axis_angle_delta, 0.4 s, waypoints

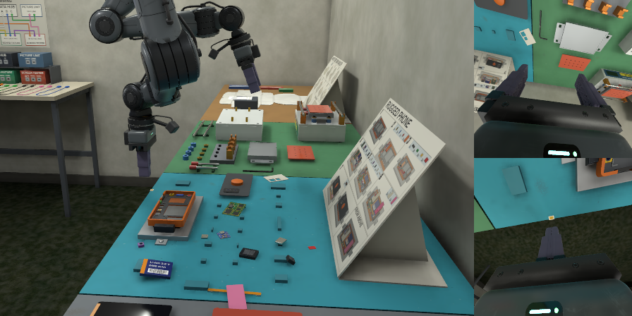R -13 13 54, 0 0 -100, 0 -100 0, 0. L 276 248 256, 34 0 -94, 0 100 0, 94. Base. Camera 313 -1079 458, -6 95 -31, 100 7 1

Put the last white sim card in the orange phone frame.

right position: 0.0 0.0 -4.3; gripper: 1.9
left position: 0.0 0.0 0.0; rotation: -0.98 0.18 -0.04 0.1
base: 0.0 0.0 0.0
